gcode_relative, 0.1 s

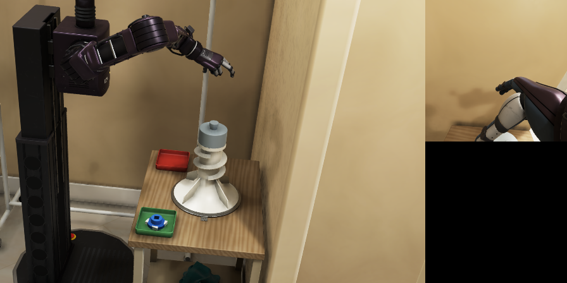R 499 9 468, 30 46 -84, 93 -33 15, 81, tips 13 -11 103, 20 89 104, 5 90 105, -8 34 55, -18 33 50. Base. Camera 472 -1764 1208, 2 87 -50, 99 4 10

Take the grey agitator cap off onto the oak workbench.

G91 G1 X0.7 Y-5.0 Z-7.6 A-2.8 B-0.9 C5.4 S80.6
